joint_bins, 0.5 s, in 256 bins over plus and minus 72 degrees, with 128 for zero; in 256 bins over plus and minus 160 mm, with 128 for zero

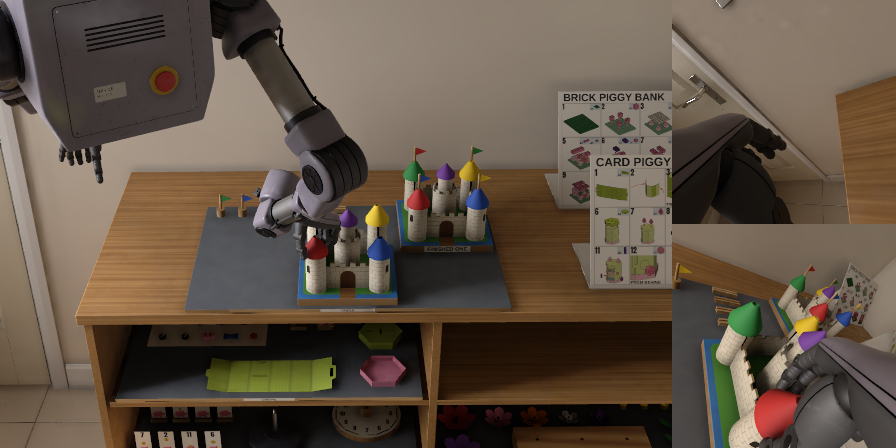R joints -53 11 106 -39 -54 109, 93 -416 135, 3 0 -100, 24 -97 1, 47, tips 15 15 124, 23 77 125, 5 78 126, -12 42 56, -28 40 52. L joints 53 -23 8 136 33 -135, 615 -95 184, 0 0 -100, -100 0 0, 96, tips 15 12 123, 26 -105 124, 5 -106 125, -16 -106 122, -40 -102 103. Torso joints 709. Base. Camera -1432 425 1251, 74 -43 -52, -51 -86 -1

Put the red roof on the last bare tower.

129 128 126 127 130 129 86 128 130 129 128 127 127 128 128 128 128 129 127 128 128 127 128 128 128 128 128 128 255 128 128 128 128 128 128 128 128 128 128 128 128 128 128 128 128 128 128 128
